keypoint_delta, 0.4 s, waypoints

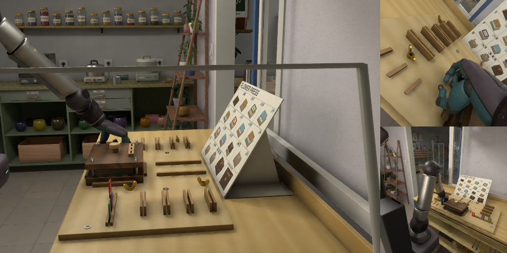R -256 403 1305, 2 100 1, 92 -2 39, 7, tips 17 31 105, 18 61 106, 6 43 73, -10 40 65, -21 40 59. Base. Camera 427, 0 23 97, 100 1 0

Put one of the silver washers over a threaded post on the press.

R500503499496500498505500501t500498502i499505502m500500502r500500502l501499501 B501501500
